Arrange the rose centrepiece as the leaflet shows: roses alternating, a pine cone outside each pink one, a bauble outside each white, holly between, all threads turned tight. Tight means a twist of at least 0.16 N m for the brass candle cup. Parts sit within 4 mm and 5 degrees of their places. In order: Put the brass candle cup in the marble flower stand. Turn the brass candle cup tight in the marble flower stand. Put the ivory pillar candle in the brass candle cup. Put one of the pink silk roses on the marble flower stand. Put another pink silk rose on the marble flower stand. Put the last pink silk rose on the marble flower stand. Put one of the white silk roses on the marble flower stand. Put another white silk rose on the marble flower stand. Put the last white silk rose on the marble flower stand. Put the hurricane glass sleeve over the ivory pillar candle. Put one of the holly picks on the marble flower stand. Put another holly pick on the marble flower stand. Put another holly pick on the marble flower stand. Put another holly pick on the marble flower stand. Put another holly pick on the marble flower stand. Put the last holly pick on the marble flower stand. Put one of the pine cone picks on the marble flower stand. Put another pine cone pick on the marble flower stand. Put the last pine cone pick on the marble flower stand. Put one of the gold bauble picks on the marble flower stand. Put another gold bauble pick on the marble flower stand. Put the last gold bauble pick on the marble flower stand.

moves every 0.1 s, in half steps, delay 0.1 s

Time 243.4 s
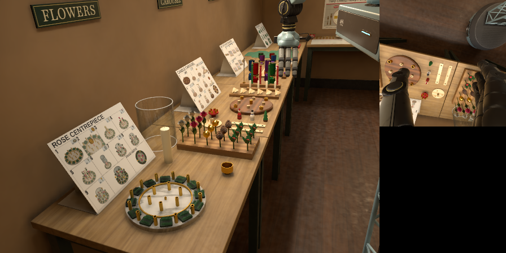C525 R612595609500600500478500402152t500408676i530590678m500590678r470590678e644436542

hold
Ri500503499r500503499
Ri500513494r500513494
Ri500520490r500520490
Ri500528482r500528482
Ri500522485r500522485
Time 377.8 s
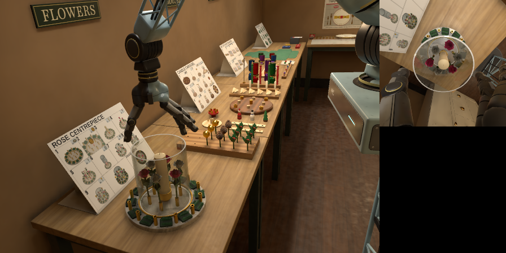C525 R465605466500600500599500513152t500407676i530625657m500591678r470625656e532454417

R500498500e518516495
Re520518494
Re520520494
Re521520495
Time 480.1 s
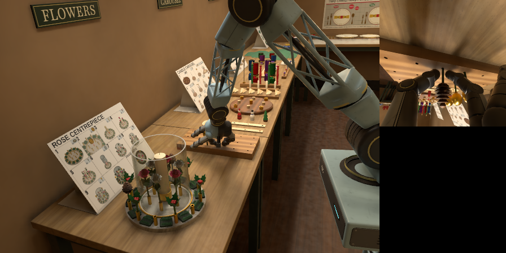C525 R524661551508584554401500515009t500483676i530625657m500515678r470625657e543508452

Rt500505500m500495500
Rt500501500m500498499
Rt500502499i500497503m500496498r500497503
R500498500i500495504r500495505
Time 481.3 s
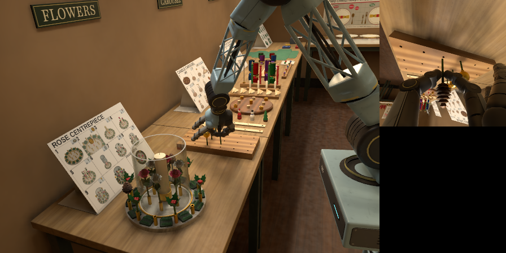C525 R524646542505585552400500509002t500486676i530617663m500512679r470616663e563493448

R510480399487464499500
R507484402487462499500
R507488405489462498500
R507488405489462498500
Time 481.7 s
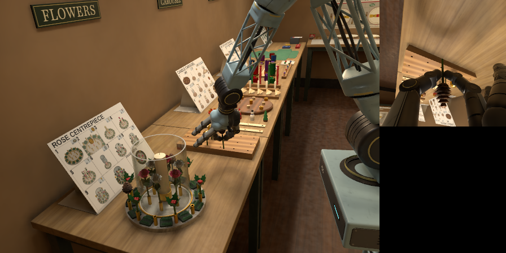C525 R525642525494588546401500488002t500486676i530616664m500512679r470616664e577487444

R503488404489460498500
R499488405487460496500
R494490407489460495500
R490488408489462495500
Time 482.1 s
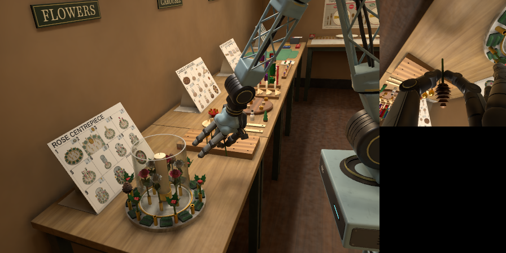C525 R525639503484592536409500458002t500486676i530616664m500512679r470616664e595481441

R486490407489462495500
R480488407490460493500
R472490405491460495500
R465490401494460497500
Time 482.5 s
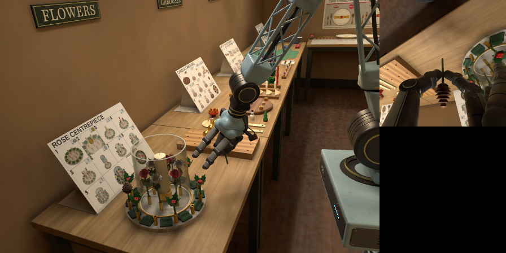C525 R523637487480594527422501438002t500486676i530616664m500512679r470616664e601480440

R457492397499464501500
R450496398502470504500
R449500408504482507500
R453504425506492511500
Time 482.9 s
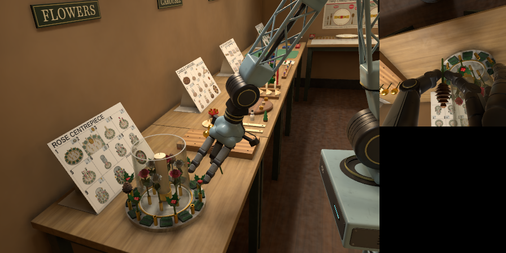C525 R513635464473594521441501419002t500486676i530616664m500512679r470616664e602479435

R456506436507496513500
R459508450507498513500
R458510463507500513500
R458512472507502513500
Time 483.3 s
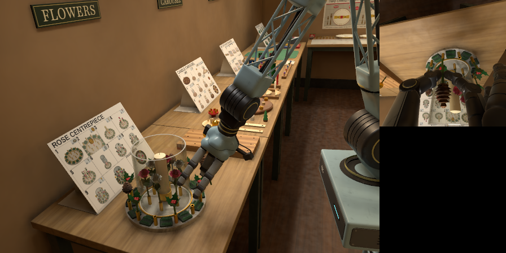C525 R505636452466590526442501418002t500486676i530616664m500512679r470616664e596480432

R457512473507504513500
R458516472507504513500
R457522473507502513500
R465526478
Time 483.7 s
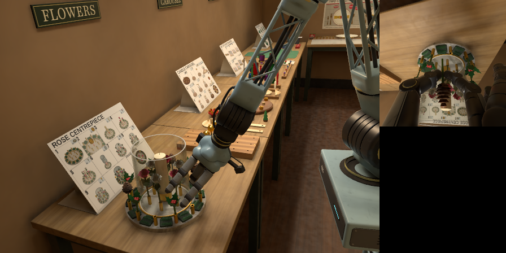C525 R496639447459586531440501420002t500486676i530616664m500512679r470616664e586483427

R481522488502500504500
R496514496
R500508500
R500506500
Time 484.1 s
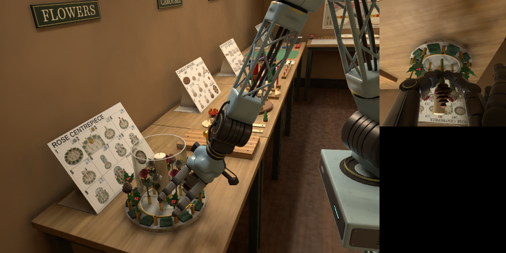C525 R492643445457584532440500420002t500486676i530616664m500512679r470616664e581485425

hold
hold
hold
R501506499501500501500
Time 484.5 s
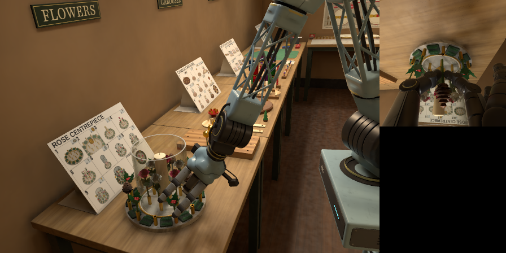C525 R492644445457584532440500420002t500486676i530616664m500512679r470616664e580485425

R503514497
R503520497
R501520499
R499518501
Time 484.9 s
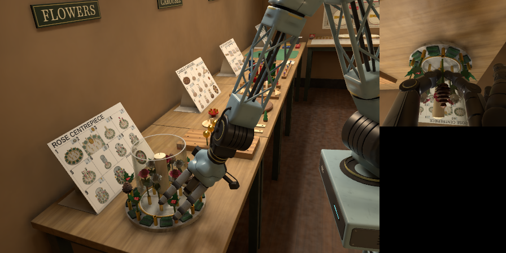C525 R492646444456584533440500420002t500486676i530616664m500512679r470616664e578486425

R494518503
R497522503
R500524500
R503528500
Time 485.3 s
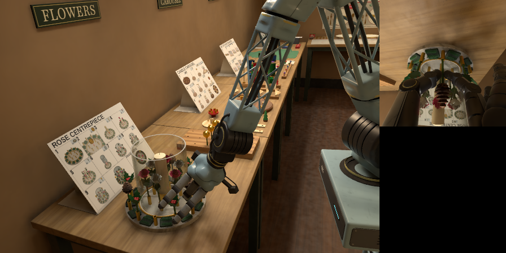C525 R492650445456584533440500420002t500486676i530616664m500512679r470616664e573488424

R500530500
R500528500
R500520500
R500510500
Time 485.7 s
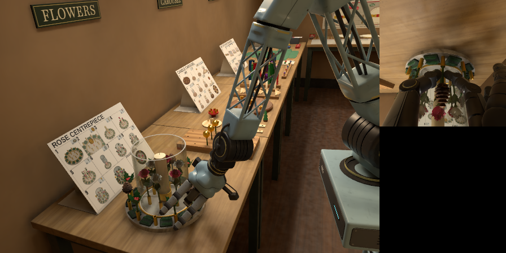C525 R492656444456584533440500420002t500486676i530616664m500512679r470616664e566491425

hold
hold
Rt500501499m500498499
R501498501m500499500
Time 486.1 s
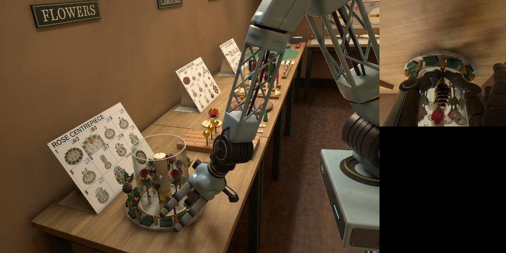C525 R492657445456584533440500420002t500486676i530616664m500512678r470616664e565492425

Rt500499500m500501500
hold
Rt500499500m500501500
R501500499t500498500m500501500
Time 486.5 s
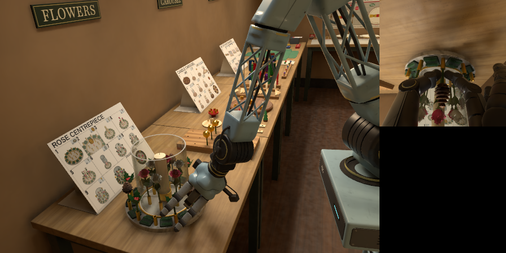C525 R492657445456584533440500420004t500485676i530616664m500513679r470616664e566491425

R507492493t500496500m500503500
R515482487t500494500i500503498m500506500r500503498
R528468479t500492500i500505496m500508500r500506495
R535460475i500506495r500506495
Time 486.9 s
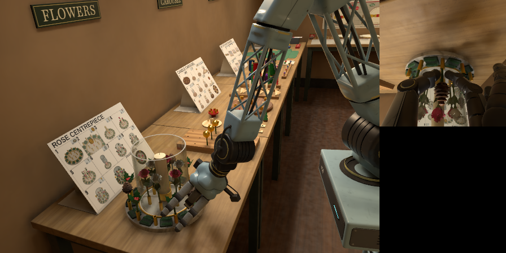C525 R494655443456584533440500420012t500481676i530618662m500517679r470618663e571489424

R533464476i500505496r500505496
R524474484i500504497
R511488491500500500500r500504496
hold
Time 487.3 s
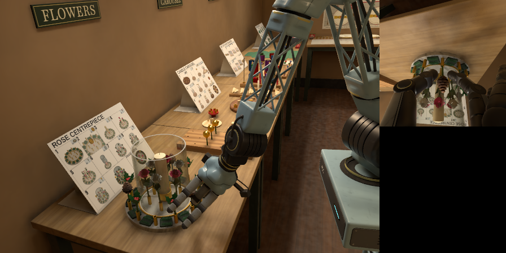C525 R500649439456584533440500420022t500476676i530624658m500521679r470622659e579486423

hold
Rm500500499r500501499
hold
R503492506t500498500m500503500
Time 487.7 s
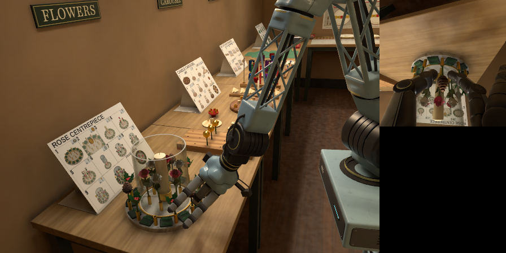C525 R500648438456584533440500420022t500476676i530624657m500521678r470624657e580485423

R506480514498500496500t500494500m500506500
R512470528497500494500t500491500m500509500
R517468541494498492500t500491500m500509500
R521470550493498490500
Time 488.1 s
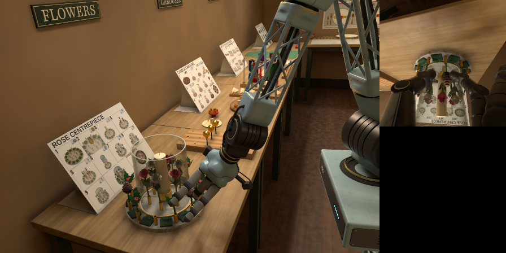C525 R502644442458585532440500420034t500470676i530624657m500528678r470624657e585484425

R521472553494496492500
R518478550496494493500
R514486549496492493500
R513490551497492494500
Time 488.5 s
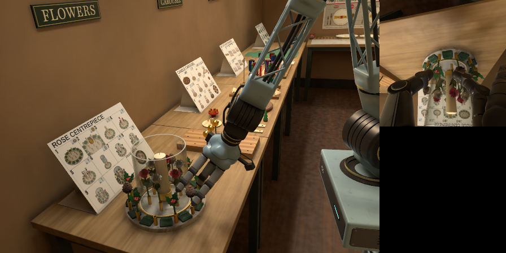C525 R506639453462589526444500417043t500466676i530624657m500532678r470624657e596480431

R513492551497494494500
R513494542498494496500
R508496535497494497500
R509498531500492497500
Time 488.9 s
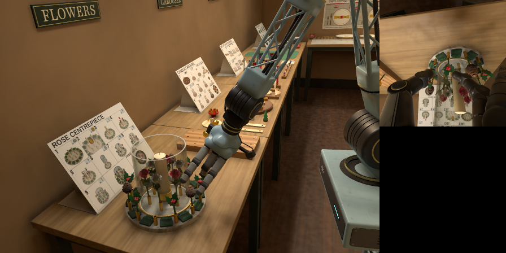C525 R508637461463590523448500415044t500466676i530624657m500532678r470624657e598480434

R509498531500492497500
R508498529500494497500
R508498529499494499500
R509498531499494499500
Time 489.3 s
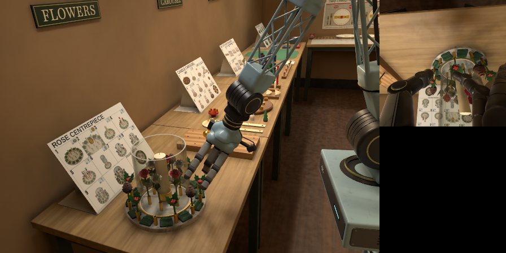C525 R510637467464591520452500412044t500466676i530624657m500532678r470624657e600480437

R509498531497494497500
R507498531498494496500
R505498532500492497500
R507498534499492499500
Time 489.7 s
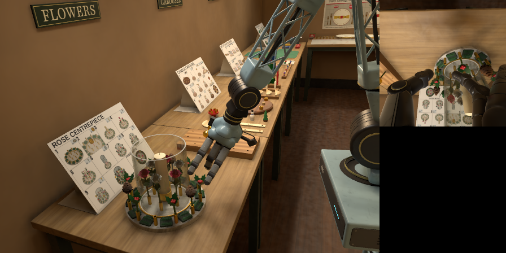C525 R511637473465592518456500410044t500466676i530624657m500532678r470624657e601480440

R507498534499494499500e503502514
R507498534499494499500e502502513
R507500531500492497500
R508498538498492496500
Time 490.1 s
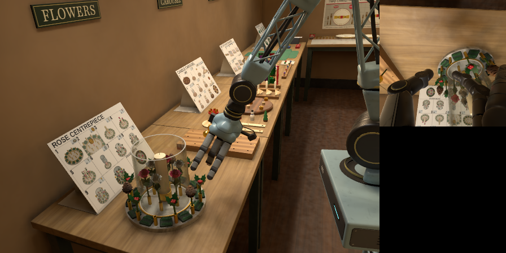C525 R513637480465592515461500408044t500466676i530624657m500532678r470624657e602480445

R508500546498490496500
R506498555498490496500
R507498556498488496500
R506498561498488496500e495506534
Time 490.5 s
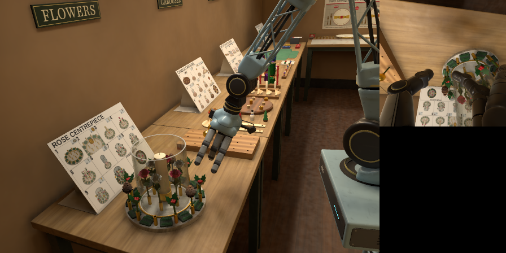C525 R514636489466593512467500406044t500466676i530624657m500532678r470624657e602481450

R507498578498484493500e493510545
R503498593500480492500
R502498609498478490500
R500496613498478490500
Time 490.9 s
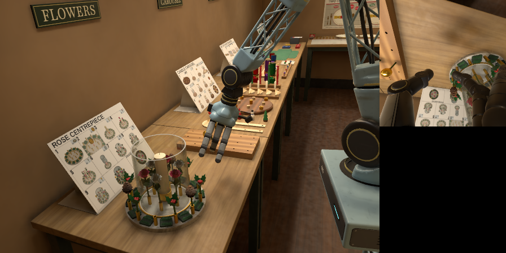C525 R515636505470595507479500402044t500466676i530624657m500532678r470624657e601482459

R493496615498476490500
R491498615500476492500
R486500614501476490500
R486504614501478490500
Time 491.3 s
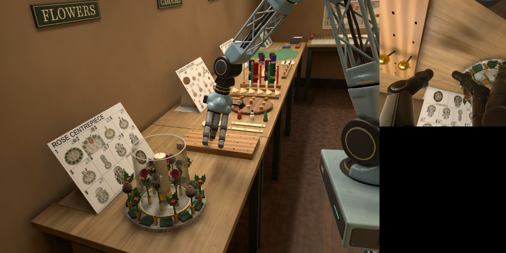C525 R513635531476597500498500400044t500466676i530624657m500532678r470624657e598490479

R485510612501480493500
R486520611501484493500
R489536597501488496500
R488552577
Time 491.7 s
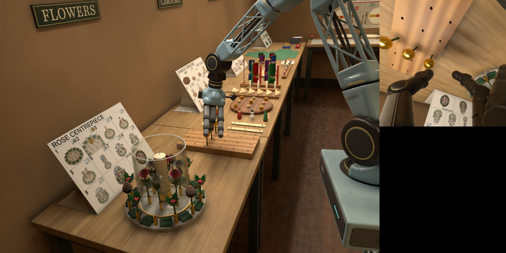C525 R511638550481598497510499400044t500466676i530624657m500532678r470624657e595497492

R493558545503498500500
R496552518
R497538500
R499524499
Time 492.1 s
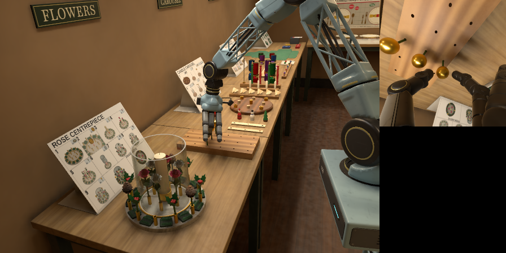C525 R510650559482598498512500401044t500466676i530624657m500532678r470624657e590506504

R501512499
R500506497
hold
R500502500
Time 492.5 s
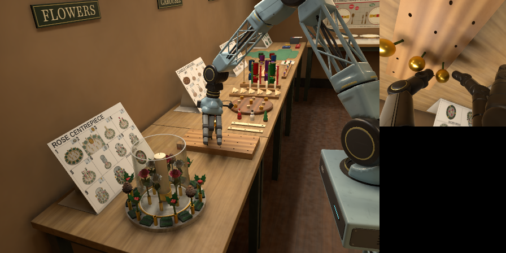C525 R510652559482598498511500401044t500466676i530624657m500532678r470624657e589507505

hold
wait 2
R497498497t500502500m500498500
R496496496t500506500m500495500
hold
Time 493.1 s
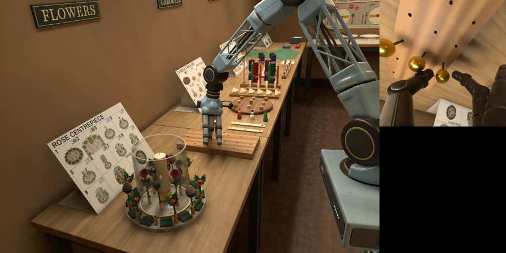C525 R510652559482598498511500401043t500466676i530624657m500532678r470624657e589507505

Rt500506500m500495500
Rt500506500m500495500
Rt500506500m500495500
Rt500501500m500499500
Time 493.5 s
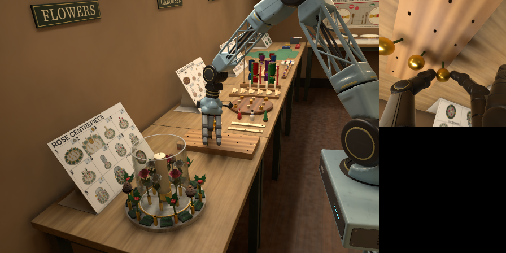C525 R509651558482598498511500401031t500473676i530624657m500527678r470624657e589506504

Rt500503499i500499501m500494498r500498502
Ri500496504r500494505
R500496500t500505499i500494505m500492498r500493506
R500482500i500494505m500493498r500492506
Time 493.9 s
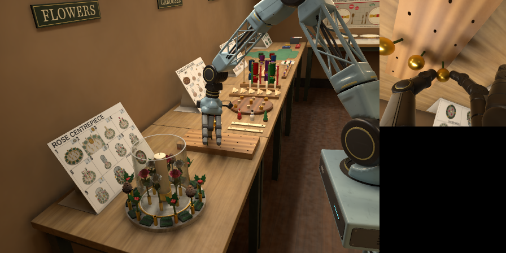C525 R509651558482598498511500401029t500473676i530622659m500526678r470621660e589506504

R500464500i500495504r500492506
R500446500i500494504r500492506
R498436493t500504498i500495504r500493505
R493440469500498500500i500495503
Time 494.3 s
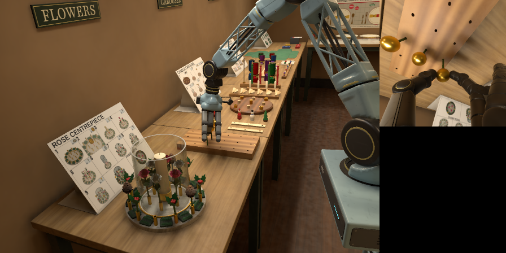C525 R509643558481598498511500401029t500474676i530615665m500526678r470612667e592502500

R490450441500496500500i500495503
R486462413500492500500i500498501e504464440
R484468397500488500500i500497502e502464436
R483474387499486499500
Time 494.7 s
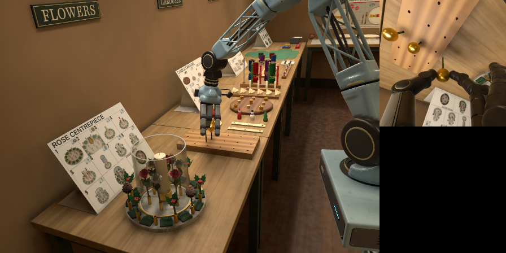C525 R507634545481598498515501401029t500474676i530610668m500525678r470609669e593495488

R484476389499484499500
R484478389497484500500
R484480389497484500500
R483480387499484499500
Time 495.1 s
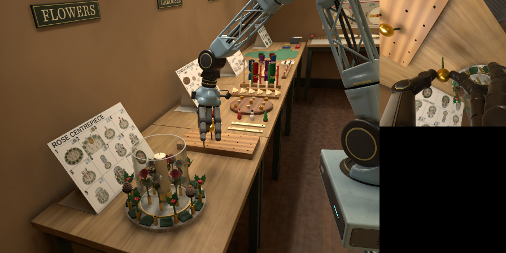C525 R504630526482598496524501403029t500474676i530608669m500525678r470609669e595491480

R483482387499484499500
R483482387500484500500
R483486387499484501500
R483488387497486500500
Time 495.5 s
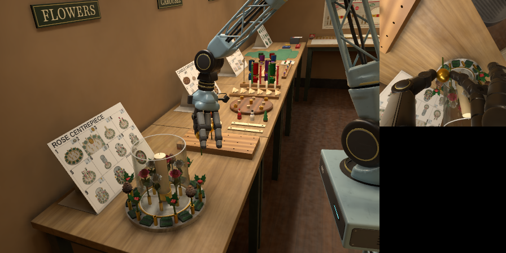C525 R501626500482598494536501407029t500474676i530608669m500525678r470609669e596485466

R483494393497488500500
R486504413
R490510435500496500500
R496514466
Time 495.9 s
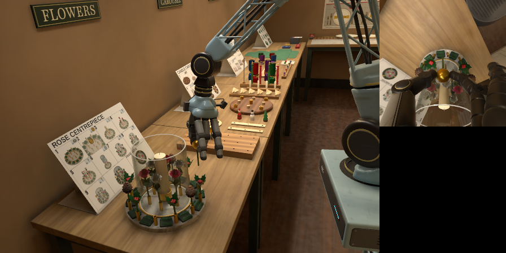C525 R498625480483598493542501409029t500474676i530608669m500525678r470609669e596484460

R498516487
R500512500
R499508501
hold
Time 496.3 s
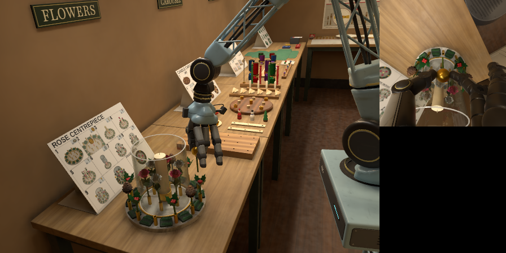C525 R497628477483598493542500409029t500474676i530608669m500525678r470609669e594484461

R500502500
hold
hold
hold
R501514499499500501500
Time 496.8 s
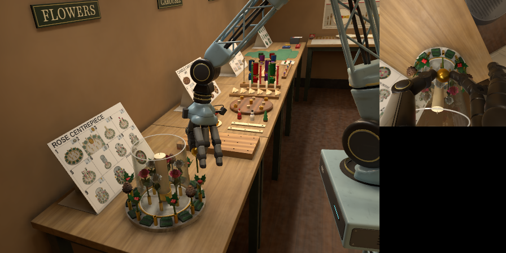C525 R497628477483598492542500409029t500474676i530608669m500525678r470609669e594485461

R503528500497500503500
R501538501496500502500
R499534501497500503500
R497528500
